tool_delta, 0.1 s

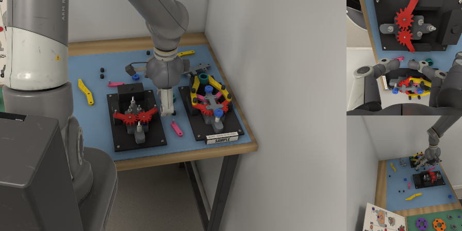R 11 769 803, 0 100 0, -17 0 98, 17, tips 0 -22 158, 30 125 157, 0 19 160, -30 123 159. Base. Camera 1658, 4 71 70, 100 -5 0

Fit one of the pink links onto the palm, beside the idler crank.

R471496530500500512500t500500500i500500500m500500500r500502498 B500500500
